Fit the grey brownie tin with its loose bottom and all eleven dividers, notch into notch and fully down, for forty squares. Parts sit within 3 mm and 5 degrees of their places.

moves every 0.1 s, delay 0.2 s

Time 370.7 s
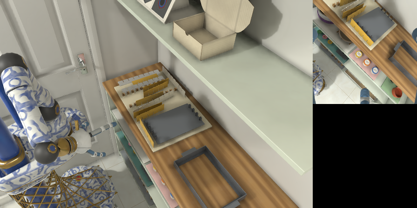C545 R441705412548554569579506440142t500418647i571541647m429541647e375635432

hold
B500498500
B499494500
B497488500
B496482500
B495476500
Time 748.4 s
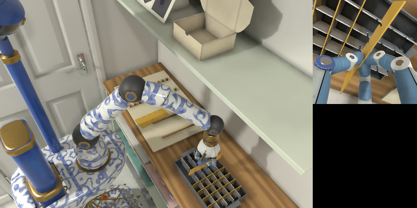C545 R550750406499600500450499587000t500490644i506503643m494503643e479651420

R500500500
hold
R500500500
R499502501498499498500
R499505502496499496500
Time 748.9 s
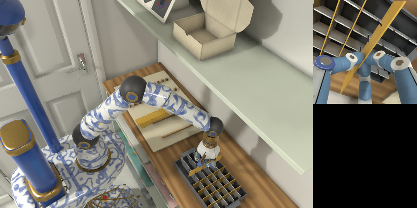C545 R550752406499600500450500587000t500490644i506503643m494503643e479652420

R499505502
R500504500
R500505499
R499506500
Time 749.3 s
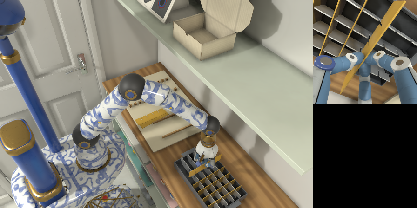C545 R550753406503600496450504586000t500490644i506503643m494503643e478651422

R499506500
R500505500
R500506500
R500508500
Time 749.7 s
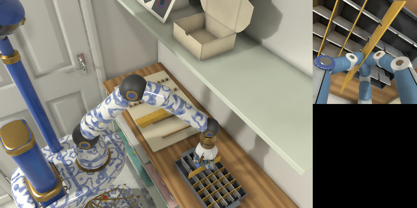C545 R550756406502600496450504586000t500490644i506503643m494503643e479651421

R500510500
R500512500
R499513500
R499512500
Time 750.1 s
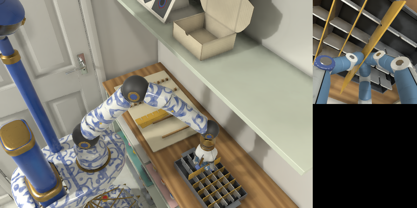C545 R550759406502600496450504586000t500490644i506503643m494503643e481653421

R500509500
R500506500
hold
hold
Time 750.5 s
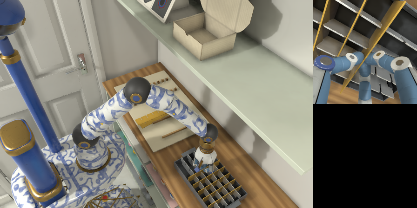C545 R550764406502600496450504586000t500490644i506503643m494503643e482654421

hold
Rt500508496i490494494m510494494
R499499501t500503499i496498498m503498498
R499497501t500499500i501500500m499500500
R499495501i501501500m499501500
R500492500
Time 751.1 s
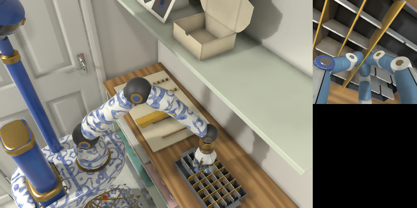C545 R550764406502600496450504586000t500489644i506503643m494503643e483654421

R500490499
R502490497
R503491495
R504495494
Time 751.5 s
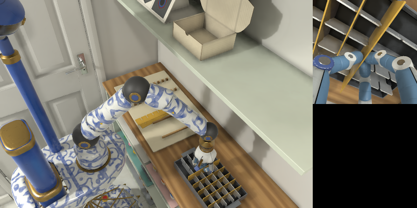C545 R549761406502600496450504586004t500488645i507505644m493505644e481653421

R504499494t500501499i499499499
R503504496
R501507498
R500507499
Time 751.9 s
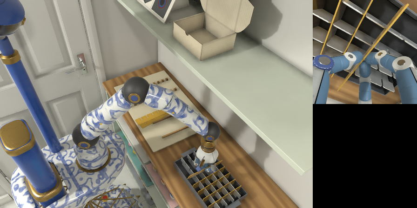C545 R551759404502600496450504586004t500488645i507506644m492505644e482653420

R500505500
R500503500
R499502500i499498499
hold
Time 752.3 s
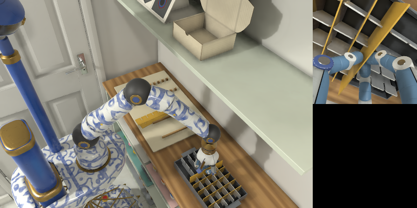C545 R551762404502600496450504586003t500488644i507505643m492505644e483655420

R500501500
Rt500501500
hold
Rt500498500i502500500m498501500
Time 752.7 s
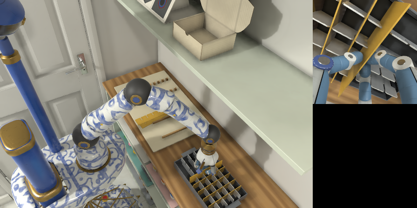C545 R551762404502600496450504586003t500488644i507504643m492505644e483655420

R498498503t500497500i503501500m497501500
R497497505t500496500i503501500
R496497507t500498500
R496497506t500498501i504503502m496502501
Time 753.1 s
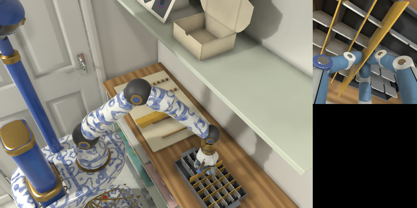C545 R551762404502600496450504586006t500487644i508504643m491505643e483655420

R497498504i504503502m496503501
R499499502t500499501m497502501
Rt500498501i503502502m497502502
Rt500498501i503502502m497502502
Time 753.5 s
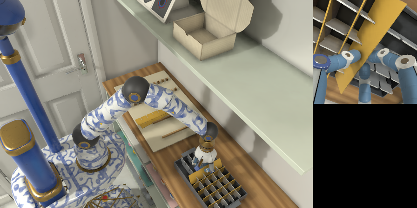C545 R549761406503600496450504586014t500484645i512507644m488507644e481653421

Rt500498501i503502501
Rt500498501m498501501
hold
hold
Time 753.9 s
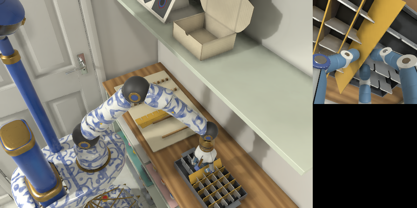C545 R549761407502600496450504586020t500482646i515509646m484509646e481653421

hold
hold
R500495500
R501491500
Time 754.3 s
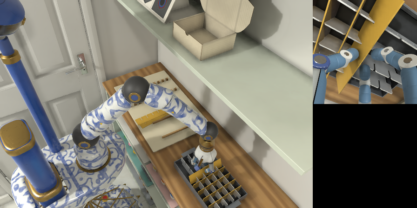C545 R549761407502600496450504586023t500480647i517510646m484509647e481653421

R506490499
R511492499i501500501
R513496499
R511499499
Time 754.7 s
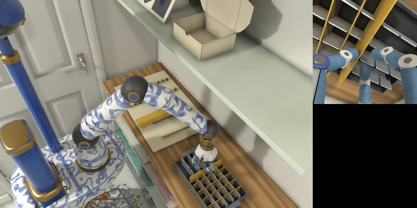C545 R550758406503600496450504586023t500480647i517510646m483509647e481653421

R506506499e507507504
R502512500e507506504
R500512500
R500509500
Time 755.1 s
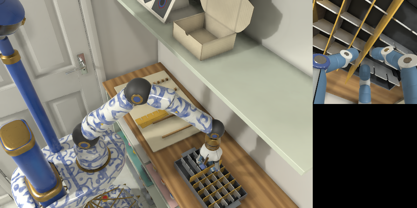C545 R555758406502600496450504586023t500480647i518510647m483509647e484655421

R500507500
R500506500
hold
hold
